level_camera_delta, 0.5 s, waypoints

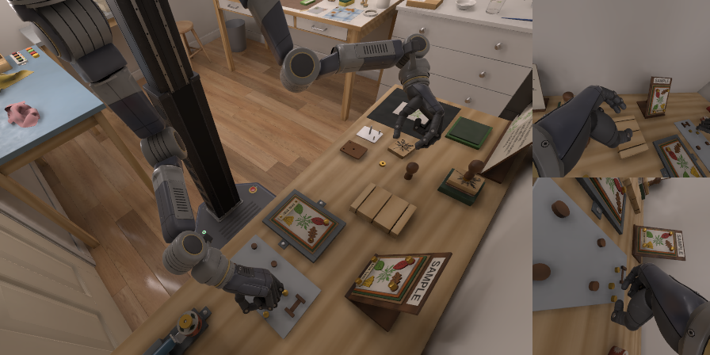R -78 657 148, 16 84 -52, 96 0 29, 12, tips 17 28 106, 18 66 108, 6 44 74, -10 40 66, -22 39 59. L 301 483 486, -55 60 -58, -72 0 69, 40, tips 15 -20 124, 24 -74 126, 7 -75 126, -10 -40 66, -22 -39 60. Base. Camera 1484, -9 77 63, 99 11 0

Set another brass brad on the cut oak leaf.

R503523487501501501500t500500500i500500500m500500500r500500500l500501500 L500500500500500500501t500500500i500500500m500500500r500500500l500500500 B500500500
